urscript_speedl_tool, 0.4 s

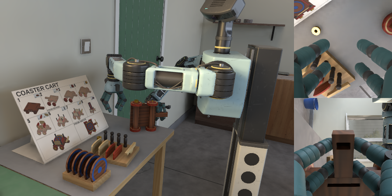R 101 457 1245, 21 0 -98, 0 -100 0, 19, tips 18 -17 130, 19 18 130, -19 18 130, -19 -17 130. L -139 385 1106, 0 100 0, 85 0 53, 34, tips 19 26 131, 19 -25 131, -19 -26 131, -19 26 131. Base. Camera 533, 2 28 96, 100 -5 0

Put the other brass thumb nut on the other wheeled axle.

speedl(in_tool([0.000, 0.000, 0.000, 0.00, 0.00, 0.00]), a=5) # right
rq_move(245) # right
set_thumb([0.000, 0.000, 0.000]) # right
set_index([0.000, 0.000, 0.000]) # right
set_middle([0.000, 0.000, 0.000]) # right
set_ring([0.000, 0.000, 0.000]) # right
speedl(in_tool([-0.003, -0.042, 0.036, 0.02, -0.01, -0.74]), a=5) # left
rq_move(177) # left
set_thumb([0.000, 0.000, 0.000]) # left
set_index([0.000, 0.000, 0.000]) # left
set_middle([0.000, 0.000, 0.000]) # left
set_ring([0.000, 0.000, 0.000]) # left
set_base([0.000, 0.000, 0.000])
